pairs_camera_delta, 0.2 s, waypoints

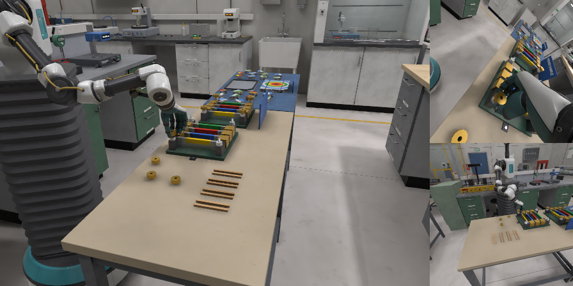R -163 -41 1130, 1 91 42, 26 -41 87, 23, tips 16 29 124, 22 67 125, 4 67 125, -12 62 122, -28 63 109. Base. Camera 1381, -1 -90 -43

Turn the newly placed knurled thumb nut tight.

position x=+0 y=+0 z=-1 rotation rx=+0.6 ry=+20.9 rz=+9.5 grip=-15 thumb thumb_x=+1 thumb_y=+19 thumb_z=-6 index index_x=-1 index_y=-11 index_z=-3 middle middle_x=+0 middle_y=-6 middle_z=-2 ring ring_x=+0 ring_y=+0 ring_z=+0 little little_x=+0 little_y=+0 little_z=+0 | base forward=+0 left=+0 turn_left=+0.0
